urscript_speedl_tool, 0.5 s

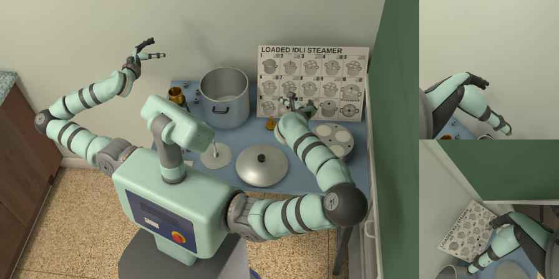R 147 1002 912, -31 34 89, 90 41 16, 81, tips 13 -10 103, 18 89 104, 3 90 105. L -299 971 1189, 88 8 48, 48 -2 -88, 81, tips 13 10 103, 18 -89 104, 3 -89 105. Base. Camera 1412, -9 78 62, 99 12 0

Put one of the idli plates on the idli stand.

speedl(in_tool([0.001, 0.002, 0.004, 0.00, 0.00, 0.00]), a=5) # right
rq_move(0) # right
set_thumb([0.000, 0.000, 0.000]) # right
set_index([0.000, 0.000, 0.000]) # right
set_middle([0.000, 0.000, 0.000]) # right
speedl(in_tool([-0.002, -0.004, 0.003, 0.00, 0.00, 0.00]), a=5) # left
rq_move(0) # left
set_thumb([0.000, 0.000, 0.000]) # left
set_index([0.000, 0.000, 0.000]) # left
set_middle([0.000, 0.000, 0.000]) # left
set_base([-0.032, -0.013, -0.574])
